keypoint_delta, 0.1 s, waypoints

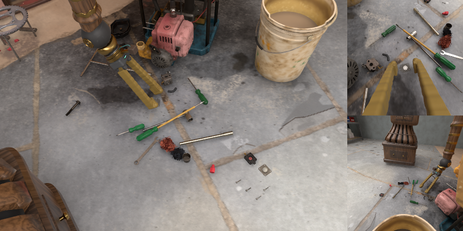R -122 946 721, 51 84 -19, -21 -9 -97, 54. Camera 983, -4 83 56, 100 5 0

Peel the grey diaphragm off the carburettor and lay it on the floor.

R500449493505503525493499475
